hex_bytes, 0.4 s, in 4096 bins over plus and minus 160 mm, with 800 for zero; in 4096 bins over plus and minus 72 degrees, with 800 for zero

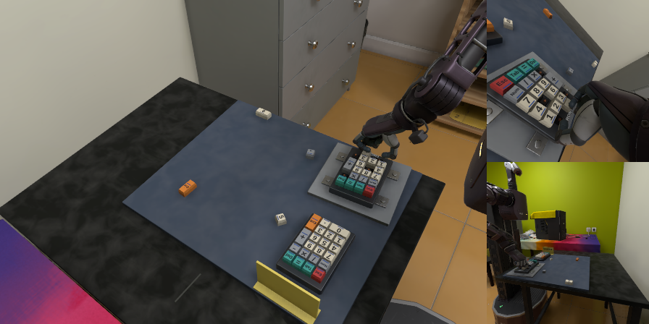R 254 612 582, 10 99 -7, -83 12 54, 14, tips 14 19 91, 15 55 86, 5 36 62, -8 34 56, -18 33 50. Base. Camera 665, -5 72 69, 100 6 0

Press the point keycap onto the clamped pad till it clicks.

7FD7F66AF7C08077F4C2E8008008007F183F827800800800800800800800800800800800800
